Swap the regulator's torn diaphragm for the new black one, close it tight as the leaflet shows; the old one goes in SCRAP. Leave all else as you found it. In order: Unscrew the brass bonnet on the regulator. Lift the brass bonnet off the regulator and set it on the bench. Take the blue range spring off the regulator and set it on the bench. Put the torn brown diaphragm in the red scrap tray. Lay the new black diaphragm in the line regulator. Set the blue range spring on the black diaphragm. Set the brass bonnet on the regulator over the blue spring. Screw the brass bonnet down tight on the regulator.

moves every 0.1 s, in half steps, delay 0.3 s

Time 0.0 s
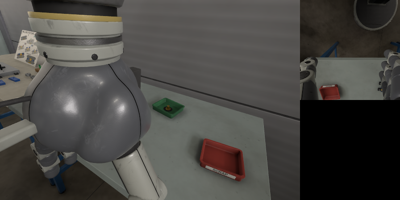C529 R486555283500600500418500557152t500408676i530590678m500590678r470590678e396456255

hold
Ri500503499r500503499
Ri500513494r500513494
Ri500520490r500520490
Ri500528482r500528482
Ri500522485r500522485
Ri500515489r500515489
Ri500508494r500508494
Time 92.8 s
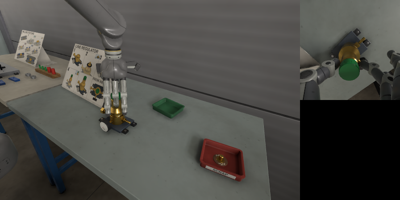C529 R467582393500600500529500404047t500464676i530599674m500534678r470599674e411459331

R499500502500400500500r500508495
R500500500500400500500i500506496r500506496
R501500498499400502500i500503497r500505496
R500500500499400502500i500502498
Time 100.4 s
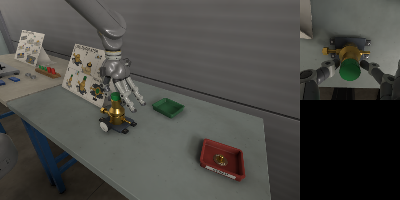C529 R467582393500600500589500454048t500464675i530620661m500534678r470619662e413459330

R500500500499400502500r500503498
R500498500499400502500
R500500500500400500500e514502488
R498500499500400500500
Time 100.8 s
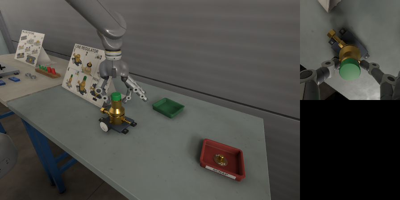C529 R467582393500600500596500529048t500464675i530624658m500534678r470622659e415459328

R501500498500402500500
R500500500500400500500
R500500500500400500500
R500500500500400500500
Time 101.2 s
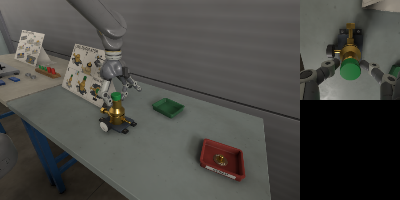C529 R467582393500600500548500588048t500464675i530623658m500534678r470624658e417460326

R500500500500400500500e517504486
R500500500500402500500
R501500498500400500500
R500500500500402500500
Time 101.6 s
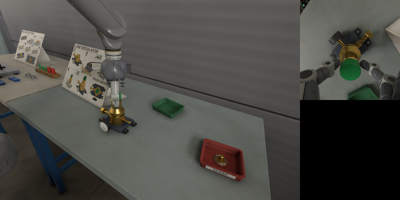C529 R467582393500600500473500596048t500464675i530623658m500534678r470624658e419460324

R500500500500436500500
R500500500500476500500
hold
hold
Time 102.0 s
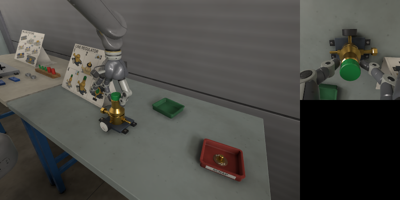C529 R467582393500600500416500554048t500464675i530623658m500534678r470624658e423461321

Rt500502501m500497500
R502500501500504500500t500504501m500495500
Rm500495500
R500500500500504500500t500505500m500495500
Rt500506500m500501500
